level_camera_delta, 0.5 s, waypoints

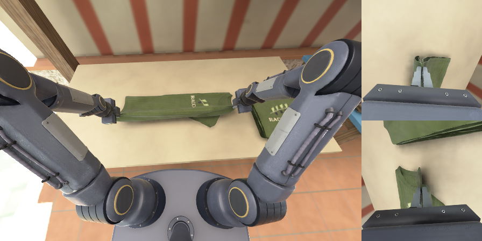R 296 629 474, -2 92 40, 11 40 -91, 4. L -328 625 411, -3 91 41, -12 -41 91, 4. Base. Camera 732, 0 86 52, 100 0 0

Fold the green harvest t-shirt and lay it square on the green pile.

R500502499500500500499 L500502498500500500501 B500500500
